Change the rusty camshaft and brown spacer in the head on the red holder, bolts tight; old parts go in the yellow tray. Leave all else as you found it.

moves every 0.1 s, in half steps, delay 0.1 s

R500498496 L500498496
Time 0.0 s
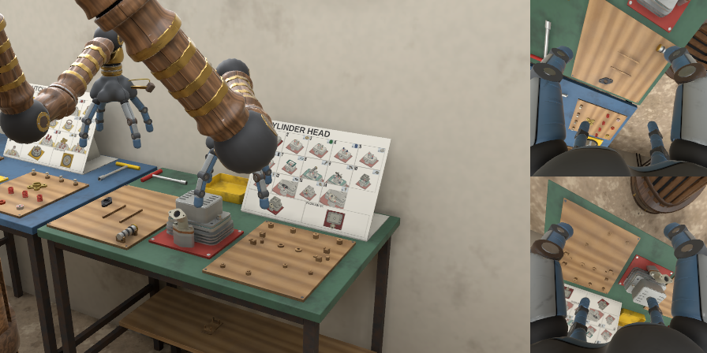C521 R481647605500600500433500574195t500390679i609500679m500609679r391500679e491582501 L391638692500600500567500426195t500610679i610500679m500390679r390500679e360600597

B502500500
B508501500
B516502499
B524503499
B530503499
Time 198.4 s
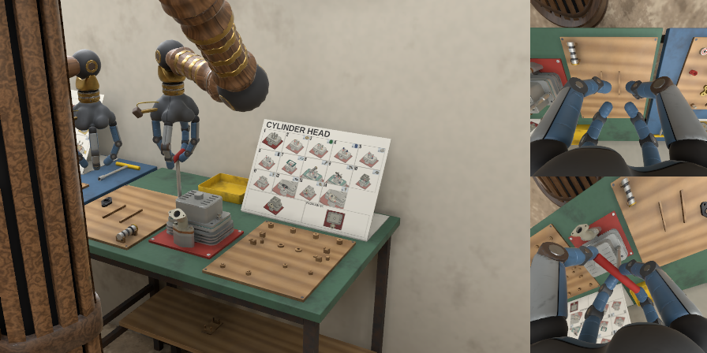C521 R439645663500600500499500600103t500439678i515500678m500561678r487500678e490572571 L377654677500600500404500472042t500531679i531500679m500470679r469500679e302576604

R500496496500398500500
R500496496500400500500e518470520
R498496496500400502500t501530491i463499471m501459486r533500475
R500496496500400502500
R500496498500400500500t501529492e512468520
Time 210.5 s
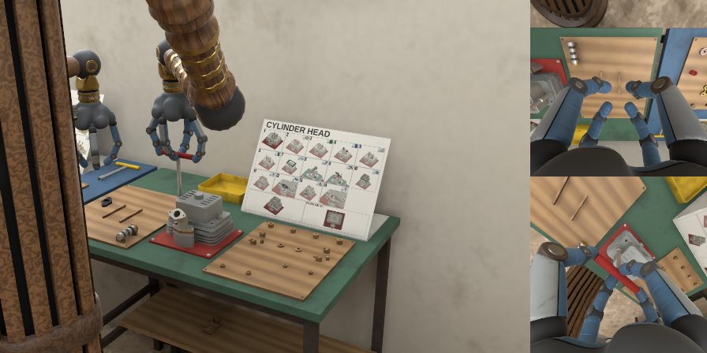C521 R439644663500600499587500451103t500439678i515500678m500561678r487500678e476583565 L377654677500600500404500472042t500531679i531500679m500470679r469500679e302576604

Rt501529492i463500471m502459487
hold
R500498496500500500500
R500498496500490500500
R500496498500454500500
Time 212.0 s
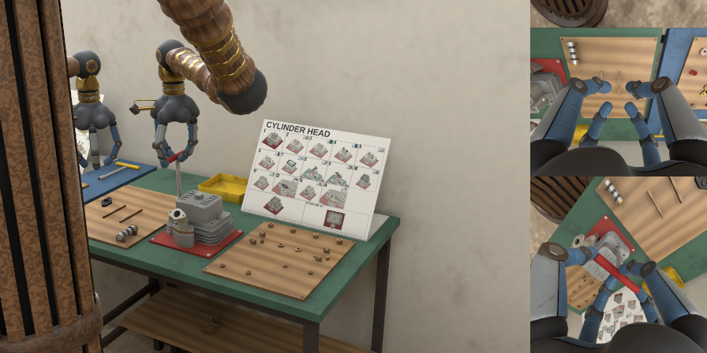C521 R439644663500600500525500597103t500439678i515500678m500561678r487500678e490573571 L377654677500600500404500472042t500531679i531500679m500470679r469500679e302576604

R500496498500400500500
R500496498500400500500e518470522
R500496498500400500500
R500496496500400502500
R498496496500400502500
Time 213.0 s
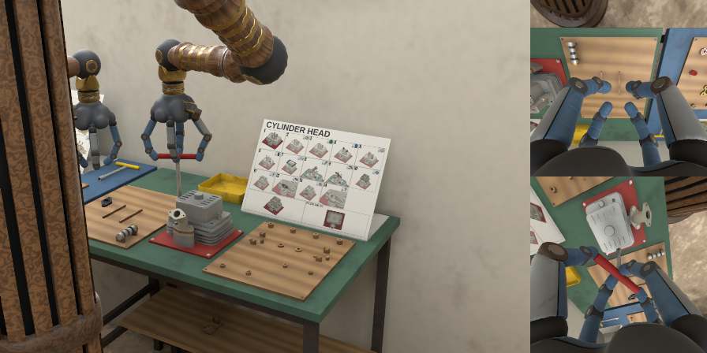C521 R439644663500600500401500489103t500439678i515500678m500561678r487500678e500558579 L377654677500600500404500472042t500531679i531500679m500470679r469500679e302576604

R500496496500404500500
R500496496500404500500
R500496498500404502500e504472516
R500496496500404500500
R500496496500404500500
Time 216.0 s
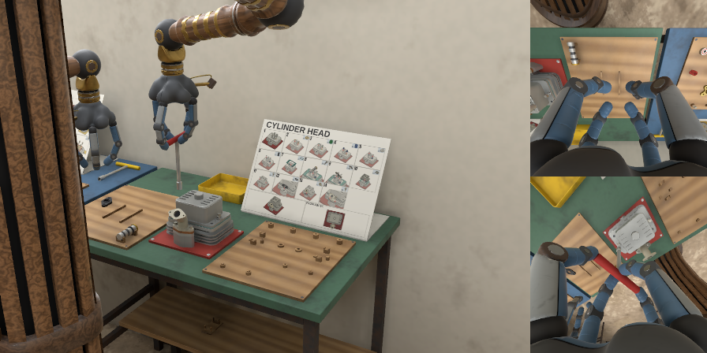C521 R438630663500600500447500415103t500439678i515500678m500561678r487500678e508533588 L377654677500600500404500472042t500531679i531500679m500470679r469500679e302576604

R500482478500588500500e510508492
R500488470500586500500
R500488468498586500500
R500490468498588500500e510522486
R499492466500588500500e510520486
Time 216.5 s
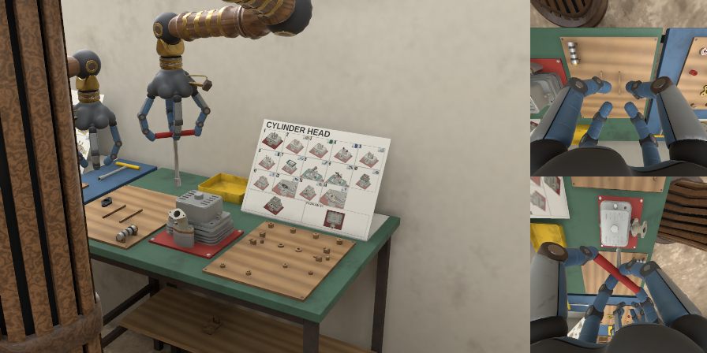C521 R438626656500600500401500484103t500439678i515500678m500561678r487500678e512538584 L377654676500600500404500472042t500531679i531500679m500470679r469500679e302576604

R499496466500588500500e510526482
R497498464500588500500e506530482
R499498462498588500500e506534480
R499498464498590500500e506536478
R499504466500590500500e502540478
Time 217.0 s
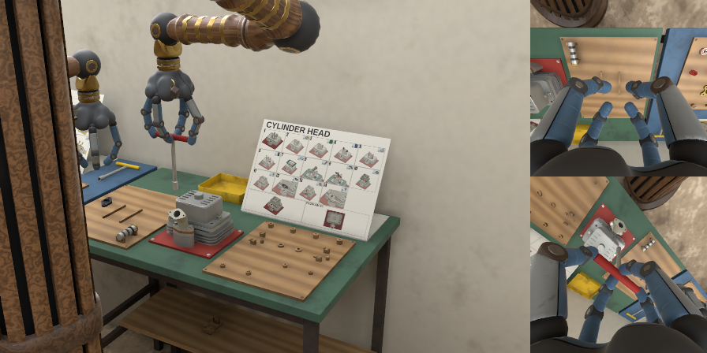C521 R438626647500600500424500565103t500439678i515500678m500561678r487500678e516547577 L377654677500600500404500472042t500531679i531500679m500470679r469500679e302576604

R500506470500592500500e498542476
R500506472500592500500e494544476
R500508470500592500500e492546474
R500512476500594500500e486548474
R500520486500598500500e478550476
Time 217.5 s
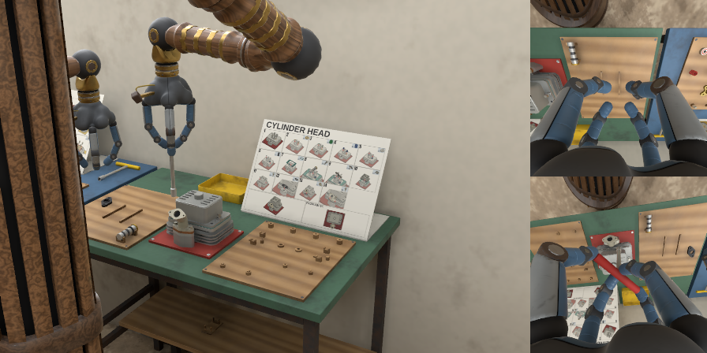C521 R438628640500600500503500600103t500439678i515500678m500561678r487500678e515560569 L377653677500600500404500472042t500531679i531500679m500470679r469500679e302576604

R500526494500602500500e470552476
R500528496500604500500e466552475
R500528498500606500500e464552475
R500528496500606498500e462552473
R500528496500606498500e460550473
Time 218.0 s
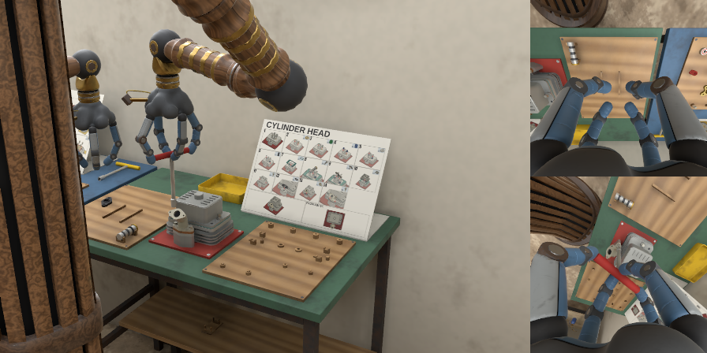C521 R438637640500600499586501550103t500439678i515500678m500561678r487500678e506575561 L377654677500600500404500472042t500531679i531500679m500470679r469500679e302576604

R500528496502606498500e458546471
R500526496502606498500e458544471
R500520496502606498500e458540473
R498518496502588500500
R498516498502546500500
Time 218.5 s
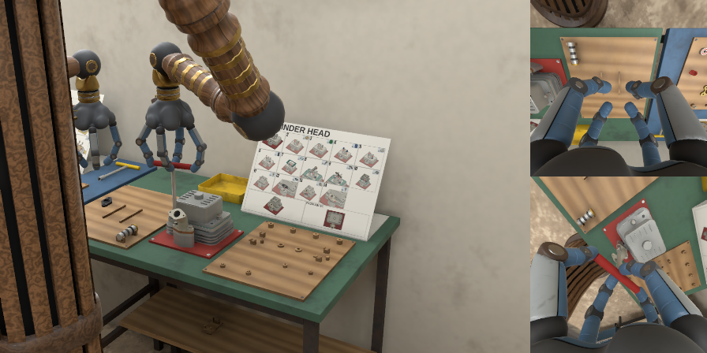C521 R438644640499600499590500456103t500439678i515500678m500561678r487500678e495587553 L377654677500600500404500472042t500531679i531500679m500470679r469500679e302576604

R500514498e482510494
hold
R500502496
hold
hold
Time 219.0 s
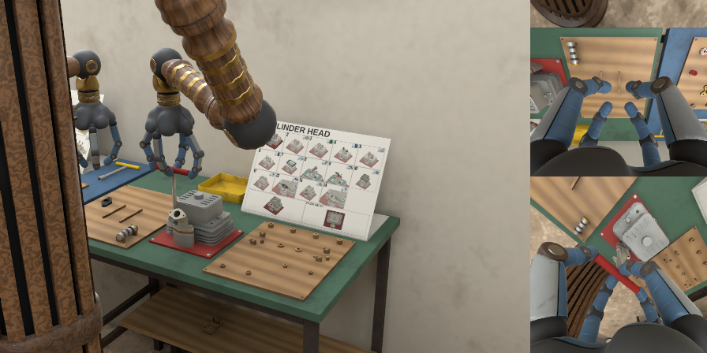C521 R438646640500600500588500452103t500439678i515500678m500561678r487500678e493588551 L377654677500600500404500472042t500531679i531500679m500470679r469500679e302576604

hold
hold
R500500498
R500504498
R500506496
hold
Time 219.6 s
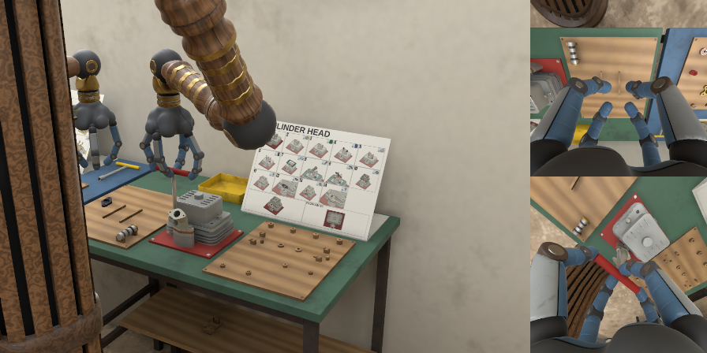C521 R438647640500600500588500452103t500439678i515500678m500561678r487500678e492589551 L377654677500600500404500472042t500531679i531500679m500470679r469500679e302576604

hold
R498496496
R498490496
hold
hold
hold
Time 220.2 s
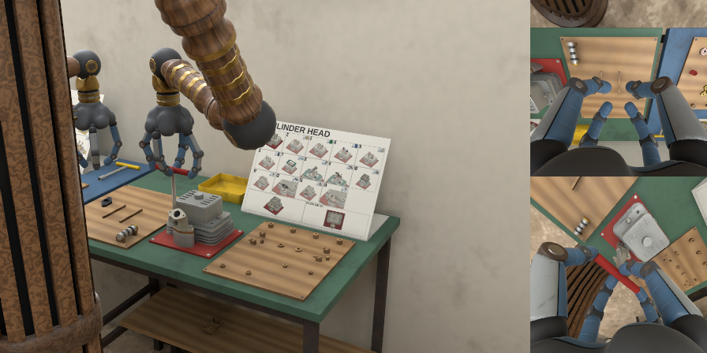C521 R438646640500600500588500452103t500439678i515500678m500561678r487500678e492589551 L377654677500600500404500472042t500531679i531500679m500470679r469500679e302576604

R500500496
R500502496
R500504496
R500506496
Rt501529491i464500472m500459486r532499476
hold
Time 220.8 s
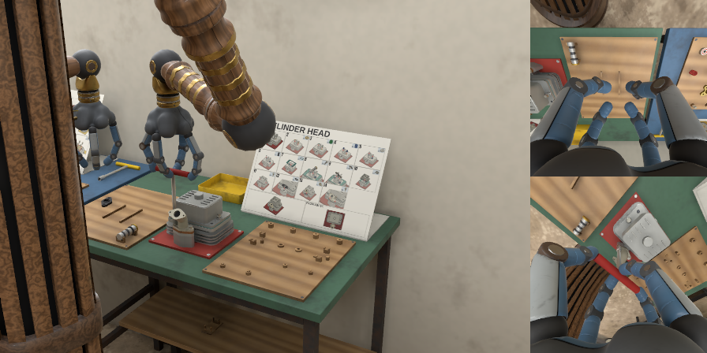C521 R438648640500600500588500452103t500439678i515500678m500562678r487500678e492589551 L377654677500600500404500472042t500531679i531500679m500470679r469500679e302576604

R500498498
Rt501529491i463500471m501459486
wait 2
R500498496500456500500
R500498496500410500500e534470525
R502498498500396500500
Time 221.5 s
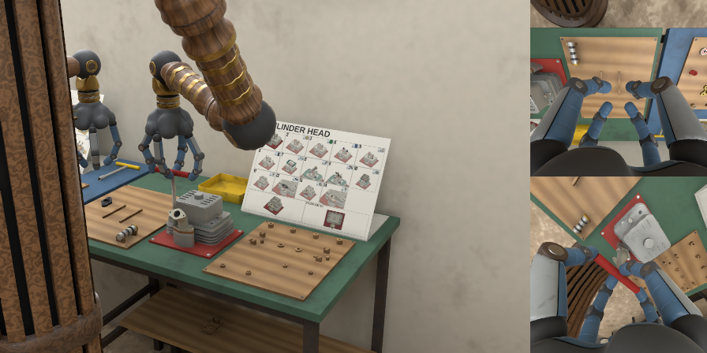C521 R438648639500600500597500474103t500439678i515500678m500562678r487500678e496586553 L377654676500600500404500472042t500531679i531500679m500470679r469500679e302576604

R502498498500394500500e538460531
R500498498500394502500
R500498498500394502500e535456533
R500498498500394500500
R502496498498394500500
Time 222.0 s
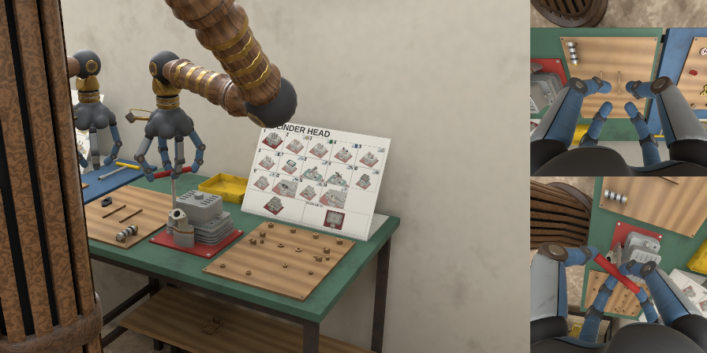C521 R438648640501600500572499569103t500439678i515500678m500561678r487500678e506575560 L377654677500600500404500472042t500531679i531500679m500470679r469500679e302576604

R500496498498396500500e525452534
R498496500500398502500
R500496500500400502500e518454532
R500496498500400500500
R500496498500400500500e512456530
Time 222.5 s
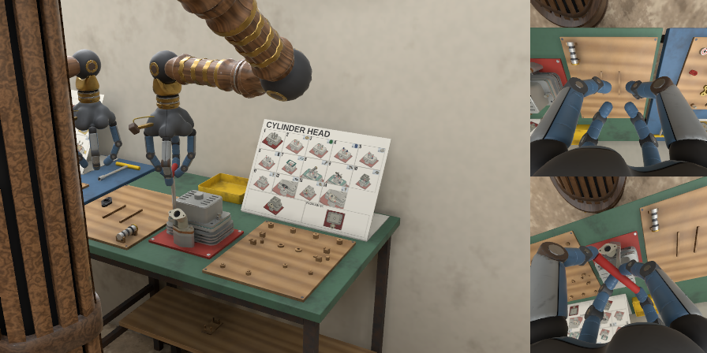C521 R438648640501600500481500598103t500439678i515500678m500561678r487500678e512563568 L377654677500600500404500472042t500531679i531500679m500470679r469500679e302576604

R500496498500400500500
R500496498500400502500e506456528
R498496496500398502500
R498496496500400500500
R498496496500402500500e500462526
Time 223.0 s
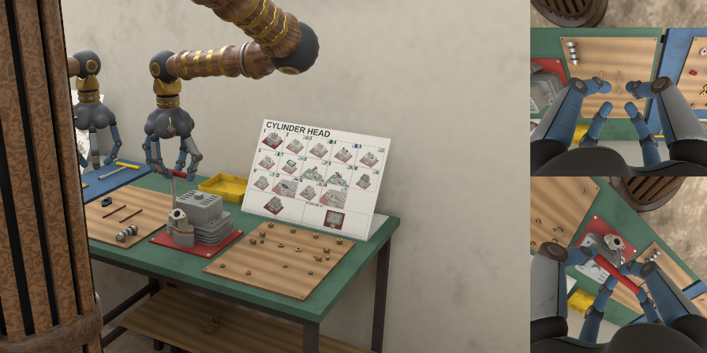C521 R438648640501600500408500539103t500439678i515500678m500561678r487500678e515552575 L377654677500600500404500472042t500531679i531500679m500470679r469500679e302576604

R500496498500404500500
R500496498500404502500e498464522
R500496496498404500500
R500496496500404500500
R500496496500404500500e494466520
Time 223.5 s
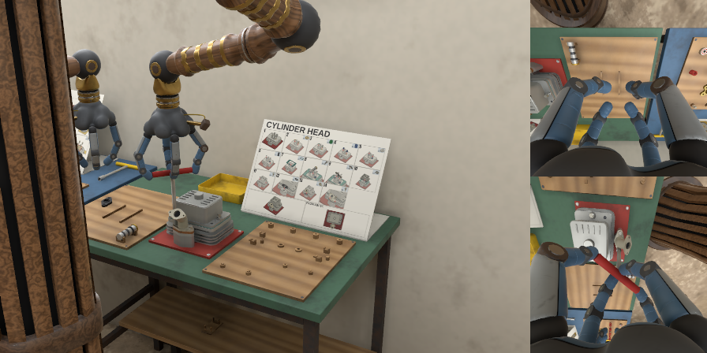C521 R438648640501600500414500449103t500439678i515500678m500561678r487500678e516542580 L377654677500600500404500472042t500531679i531500679m500470679r469500679e302576604

R500496496500404500500
R500496496500404500500
R500496496500404500500e492472516
R500498496500404500500
R500496498500436500500
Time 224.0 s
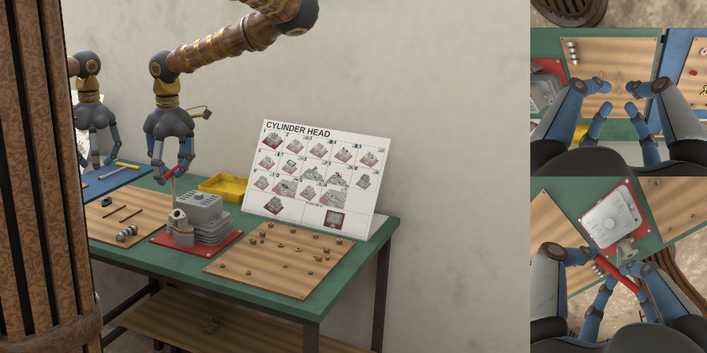C521 R438648640501600500490500401103t500439678i515500678m500562678r487500678e514534584 L377654677500600500404500472042t500531679i531500679m500470679r469500679e302576604

R500494496500484500500
R500490496500508500500e498494504
R500486496
R500488498500528500500
R500490498502566500500
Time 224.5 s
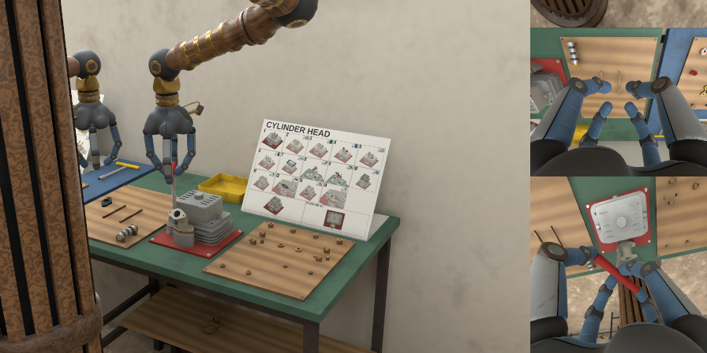C521 R438646640501600500502500400103t500439678i515500678m500561678r487500678e515532585 L377654677500600500404500472042t500531679i531500679m500470679r469500679e302576604

R500494496502590500500e502522490
R498498496500594500500
R500498498500594500500e498528490
R500498498500596500500
R502498498500596500500e500530486
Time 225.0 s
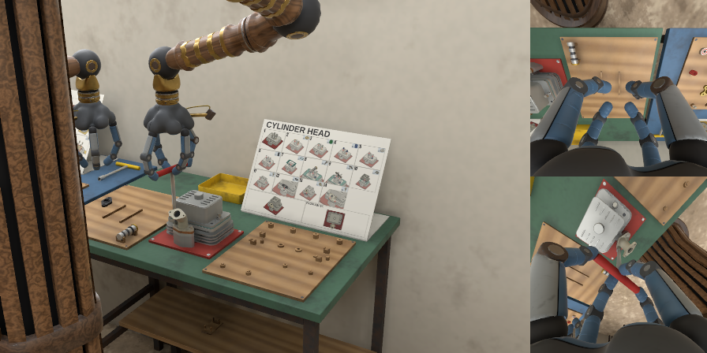C521 R438645640500600500426500433103t500439678i515500678m500561678r487500678e516540581 L377654677500600500404500472042t500531679i531500679m500470679r469500679e302576604

R500498498502596500500
R500498496502598498500
R500498496500600500500e494534486
R500498498500600500500t501529492i463499472m502459486r532500476
R500498498500598500500
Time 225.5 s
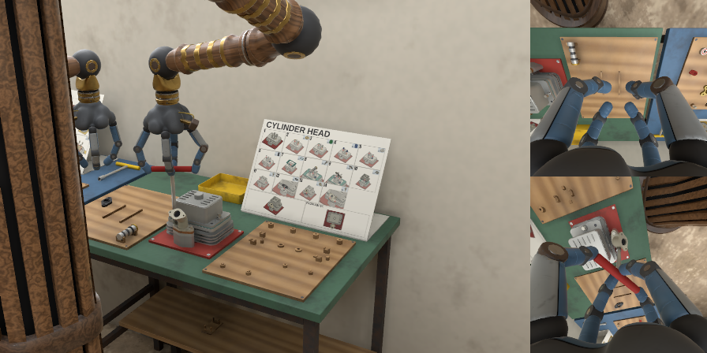C521 R438645640500600500402500522103t500439678i515500678m500561678r487500678e516550576 L377654676500600500404500472042t500531679i531500679m500470679r469500679e302576604

R500500496500598500500e490538482
R500498496502598500500
R500498496502598500500e488538480
R500498496500600498500
R502498496500600498500e482538480
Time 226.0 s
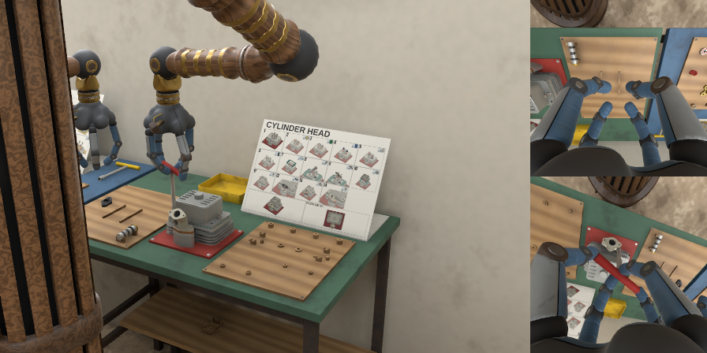C521 R438645640500600500462500592103t500439678i515500678m500561678r487500678e513561569 L377653677500600500404500472042t500531679i531500679m500470679r469500679e302576604

R500500496502600500500
R500498496502602500500e480542476
R500498496502604500500
R500498496502604498500e472540478
R498500494500604498500
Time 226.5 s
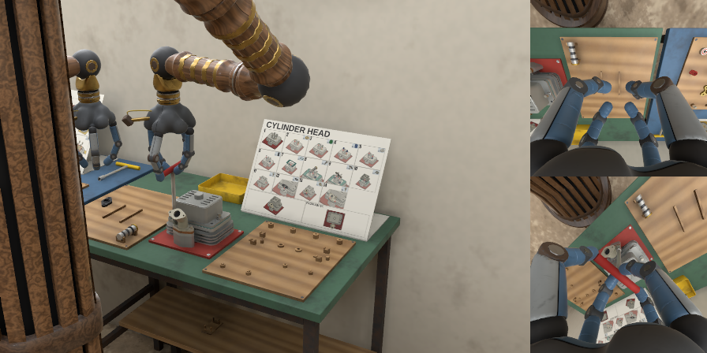C521 R438645640500600500557500582103t500439678i515500678m500561678r487500678e507573562 L377654677500600500404500472042t500531679i531500679m500470679r469500679e302576604

R498498496500604500500t501529492i464499473e468540478
R500498496502604500500
R500498496502604498500e464536477
R500498494500604498500t501530491i464500472
R500498496502604498500e460530481
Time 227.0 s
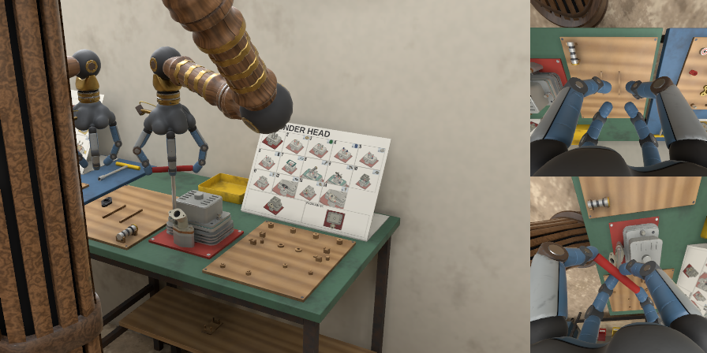C521 R438645640500600499600500496103t500439678i515499678m500561678r487500678e498584554 L377653677500600500404500472042t500531679i531500679m500470679r469500679e302576604

R498502496502578498500
R498502496502536500500t501529491
R498504496
R500508498
R500508498500498498500
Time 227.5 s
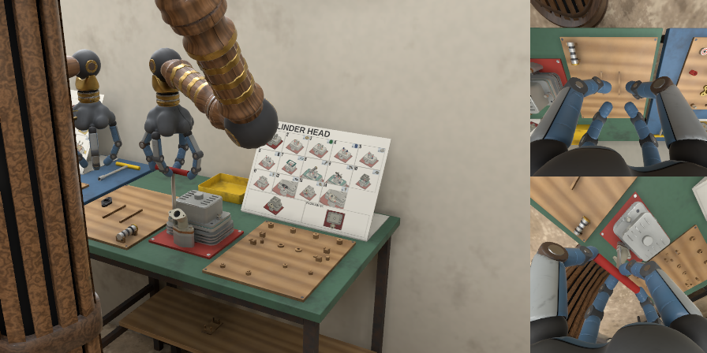C521 R438647640500600500587500451103t500439678i515500678m500562678r487500678e493588551 L377654677500600500404500472042t500531679i531500679m500470679r469500679e302576604

hold
hold
hold
R502496496500454500500e520482514
R502498496500410500500
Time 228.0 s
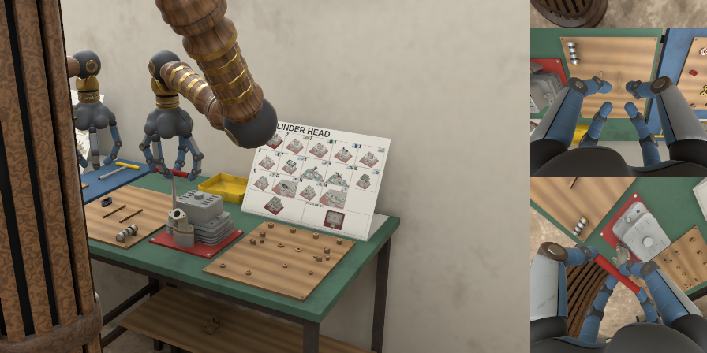C521 R438648640501600500590499456103t500439678i515500678m500562678r487500678e495587553 L377654677500600500404500472042t500531679i531500679m500470679r469500679e302576604

R502498498500394500500e540462529
R502496498500392500500
R502496498498394500500e537456533
R502496498498394500500
R502496500498394500500e531452534
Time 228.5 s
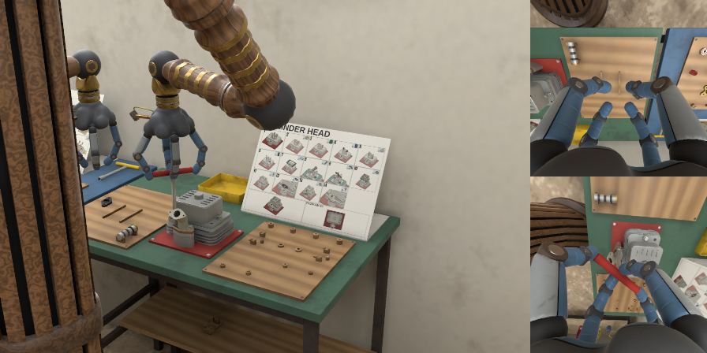C521 R438648640501600500585499553103t500439678i515500678m500561678r487500678e505576560 L377654677500600500404500472042t500531679i531500679m500470679r469500679e302576604

R500496498500394500500
R500496498500396500500e525452534
R500496498500398500500
R500496498498398500500e516452532
R498496498498398502500
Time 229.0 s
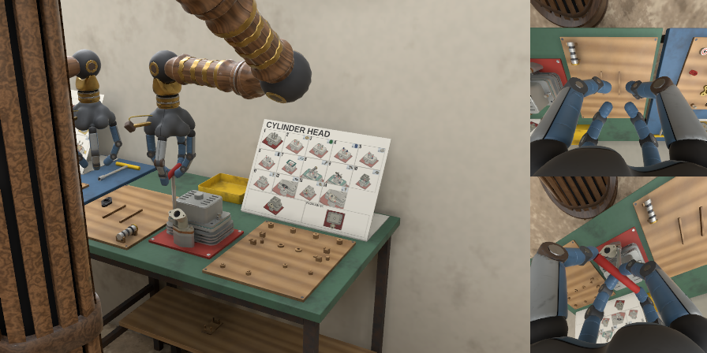C521 R438648640501600500501500600103t500439678i515500678m500562678r487500678e512564568 L377654677500600500404500472042t500531679i531500679m500470679r469500679e302576604

R498496498500398502500e512454528
R498496496500400500500
R500496498500400500500e504456528
R500496498500400500500
R500496498500400500500e502460524
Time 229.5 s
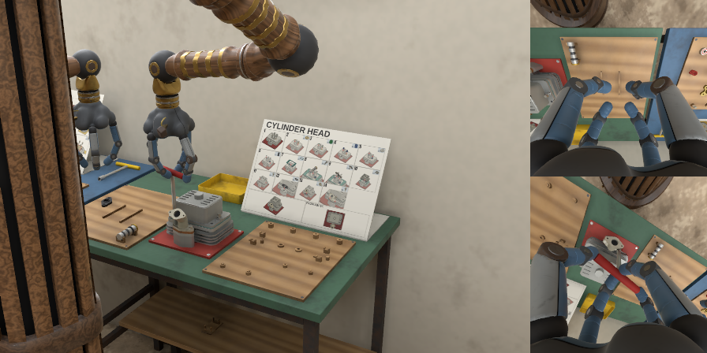C521 R438648640501600500418501557103t500439678i515500678m500562678r487500678e515552574 L377654677500600500404500472042t500531679i531500679m500470679r469500679e302576604

R498496496498402500500
R498496496498404500500e498464522
R500498496500404500500
R500496496500404500500e498464520
R500496496500404500500
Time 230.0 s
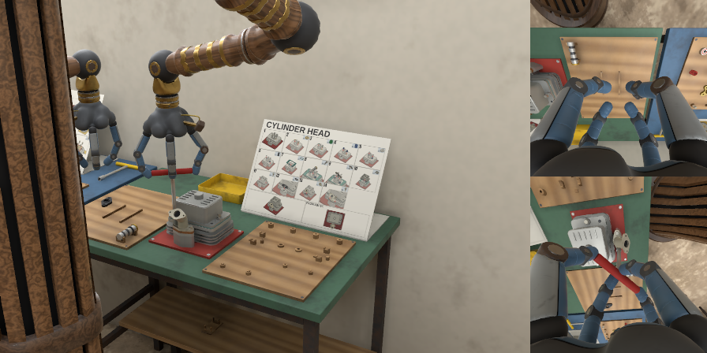C521 R438648640501600500406501466103t500439678i515500678m500562678r487500678e516542580 L377654677500600500404500472042t500531679i531500679m500470679r469500679e302576604

R500498496500404500500e494468518
R500496496500404500500
R500496496500404500500
R502498496498404500500e490472518
R500496496500404500500
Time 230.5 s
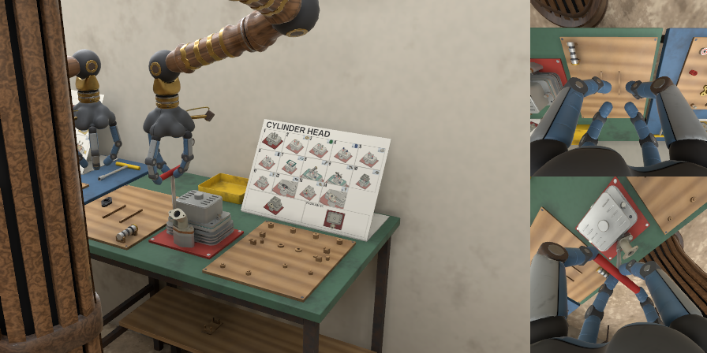C521 R438648640500600500471500404103t500439678i515500678m500562678r487500678e515534584 L377654677500600500404500472042t500531679i531500679m500470679r469500679e302576604

R500496496500434500500
R500494498500484500500
R502490498500508500500
R502486496500508500500
R500486496500528500500e498496502
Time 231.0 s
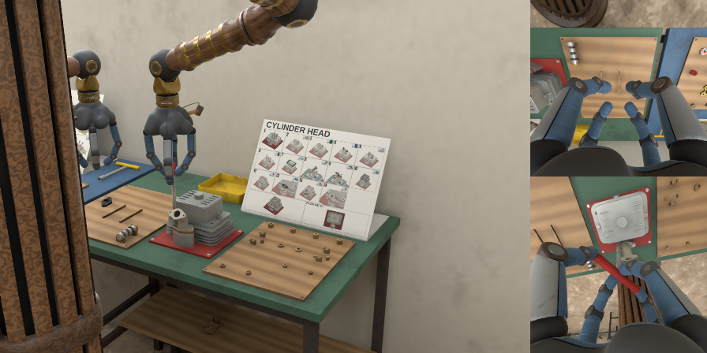C521 R438647640500600500505500400103t500439678i515500678m500562678r487500678e515532585 L377654677500600500404500472042t500531679i531500679m500470679r469500679e302576604

R498492498500566500500e500508496
R498496498502590500500e500522492
R500498496500596500500
R500496496500594500500
R502498498500594498500e498526490
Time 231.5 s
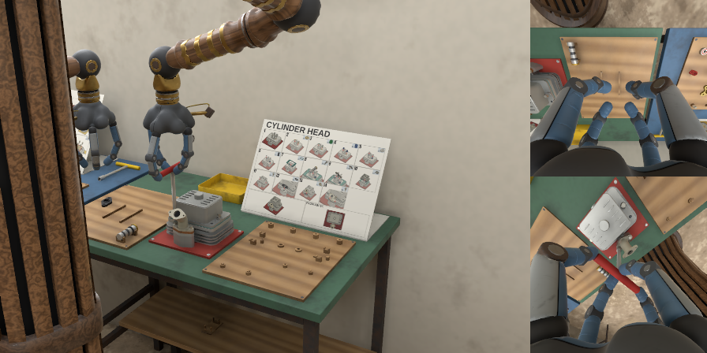C521 R438645640500600499439500421103t500439678i515500678m500562678r487500678e516537582 L377654677500600500404500472042t500531679i531500679m500470679r469500679e302576604

R500498498500596500500
R498498498502594500500
R498500496502594500500e496530488
R500498498500596500500
R502498498500598500500
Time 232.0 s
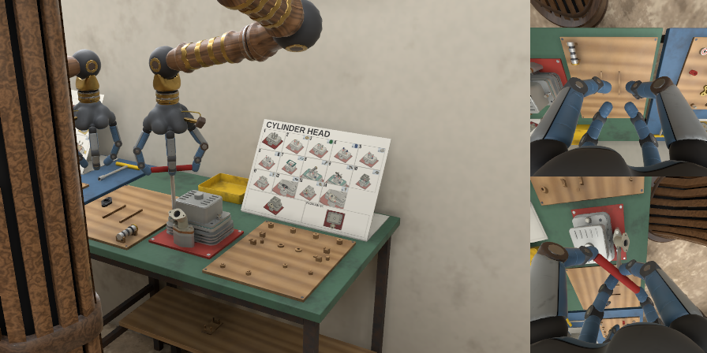C521 R438645640500600500400500501103t500439678i515500678m500562678r487500678e516546577 L377654677500600500404500472042t500531679i531500679m500470679r469500679e302576604

R500498496500598500500e492536484
R500498496500598498500
R500498496500600498500t501529492i464499473m500459486e490536482
R500498496502600500500
R500498498502598500500e488540478
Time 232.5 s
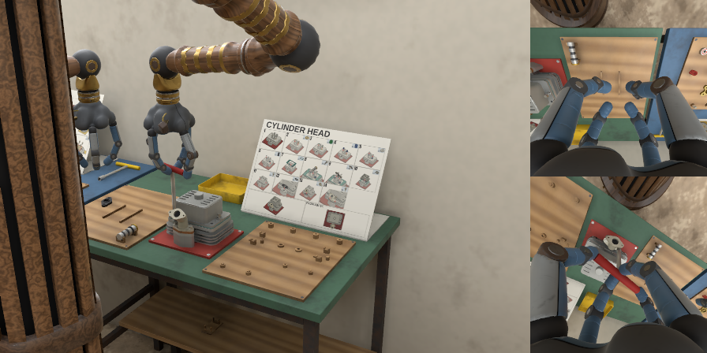C521 R438645640500600499443501582103t500439678i515500678m500562678r487500678e515557571 L377654677500600500404500472042t500531679i531500679m500470679r469500679e302576604

R500498496502598500500t501529492i463500472
R500498496500600500500e484540480
R500500496500602500500t501529491
R502498496502604498500e476542478
R500498494502604498500
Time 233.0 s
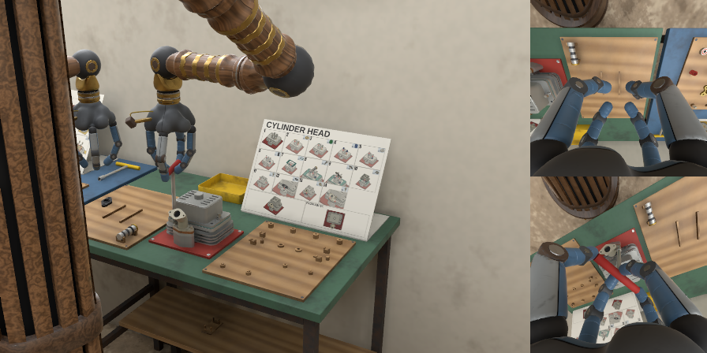C521 R438645640500600499536501593103t500439678i515500678m500562678r487500678e510569564 L377654677500600500404500472042t500531679i531500679m500470679r469500679e302576604

R498498496502604498500e472540476
R498500496500604500500
R500498496500604500500e468538478
R500498496502604498500
R500498496502604498500e462534479
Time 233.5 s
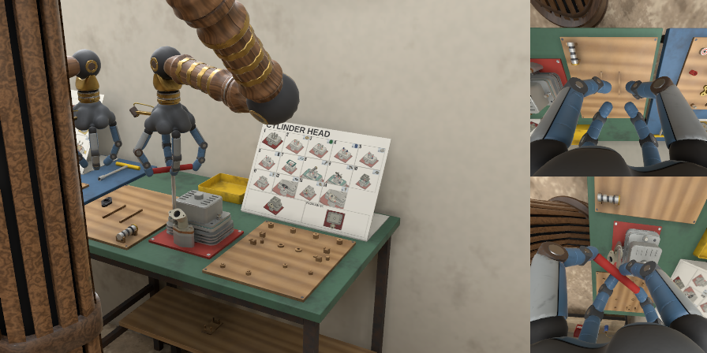C521 R438645640500600499598500518103t500439678i515500678m500562678r487500678e501581557 L377654677500600500404500472042t500531679i531500679m500470679r469500679e302576604

R498500494502604498500
R498500496502584498500e468524484
R498502496500542500500t501530491i464499473m501459486
R502504498
R500508498t501529492
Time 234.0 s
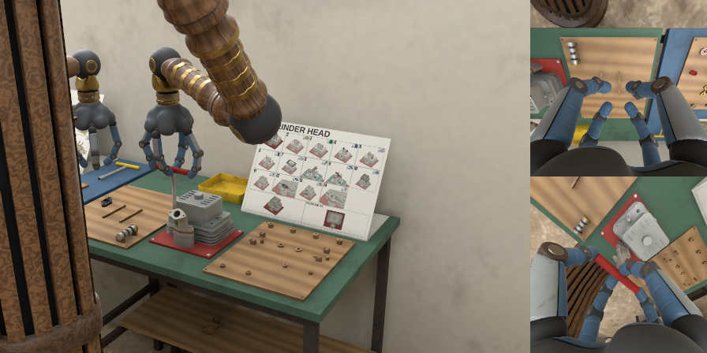C521 R438646639500600499587500451103t500439678i515500678m500562678r487500678e495586553 L377654676500600500404500472042t500531679i531500679m500470679r469500679e302576604

R500506498502498498500
R500502496
hold
hold
R500498496
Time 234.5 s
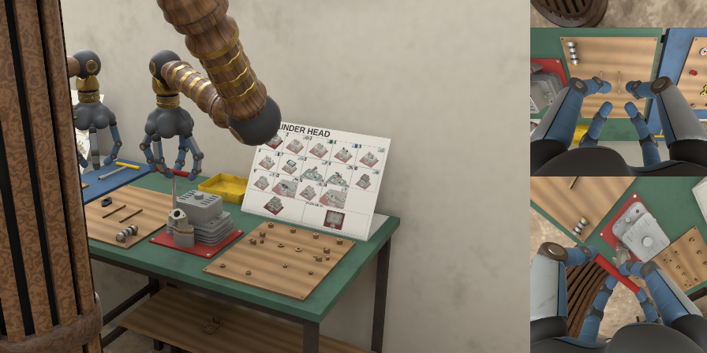C521 R438647640500600500587500451103t500439678i515500678m500561678r487500678e495587552 L377654677500600500404500472042t500531679i531500679m500470679r469500679e302576604

R500498496500480500500
R500498498500436500500e522478520
R502496498500404500500
R502496498498396500500e537458533
R500496498498394500500
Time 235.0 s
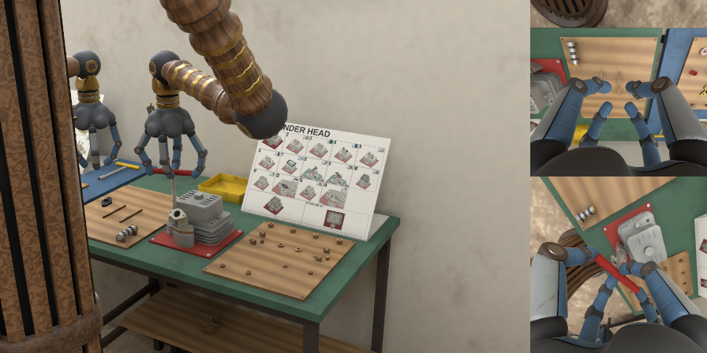C521 R438648639500600500600500502103t500439678i515500678m500561678r487500678e501581557 L377654677500600500404500472042t500531679i531500679m500470679r469500679e302576604

R500496500500392500500e535452535
R500496498500394500500
R500496498498394500500e527452534
R500496498498394500500
R500496498500398500500e520452530
